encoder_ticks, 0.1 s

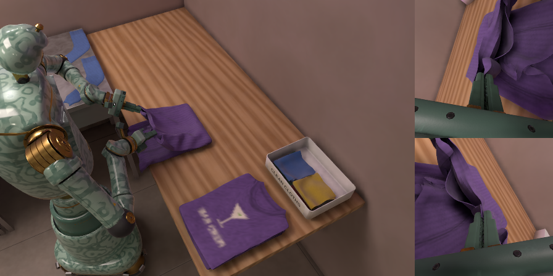R joints 28 40 -71 133 -5 -73 24, 411 -61 928, 84 39 -38, 50 -29 81, 3. L joints 32 52 -71 138 4 -68 14, 406 107 929, 79 -41 -46, -54 -9 -84, 3. Torso joints 341. Base. Camera 221 -997 1984, 28 58 -77, 89 -46 -3
2372,2505,1238,3564,1995,1220,2322,3,2416,2638,1235,3619,2090,1278,2203,3,341,0,0,2048

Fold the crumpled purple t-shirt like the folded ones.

2335,2507,1220,3554,1899,1241,2346,0,2374,2635,1223,3615,2002,1286,2218,4,341,0,0,2048
